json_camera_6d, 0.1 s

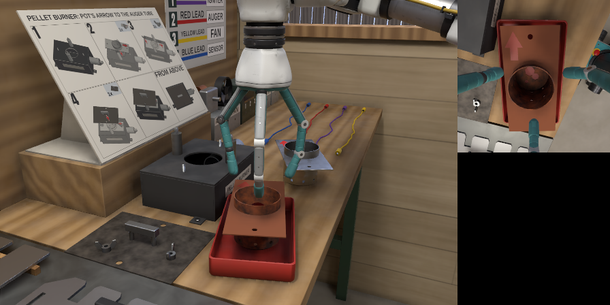R 51 38 662, 0 94 34, 80 20 -57, 91, tips 0 -53 199, 45 26 199, -45 26 199. Base. Camera 1236, 0 -94 -34
{"arm": {"position": [0.051, 0.038, 0.662], "rotation": [0.604, -0.270, 0.750, 0.797, 0.200, -0.570], "gripper": 0.091, "thumb": [0.000, -0.053, 0.199], "index": [0.045, 0.026, 0.199], "middle": [-0.045, 0.026, 0.199]}, "base": [0.000, 0.000, 0.000]}

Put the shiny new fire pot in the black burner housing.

{"arm": {"position": [0.073, 0.011, 0.703], "rotation": [0.579, -0.275, 0.767, 0.815, 0.191, -0.546], "gripper": 0.092, "thumb": [0.000, -0.053, 0.199], "index": [0.045, 0.026, 0.199], "middle": [-0.045, 0.026, 0.200]}, "base": [0.000, 0.000, 0.000]}
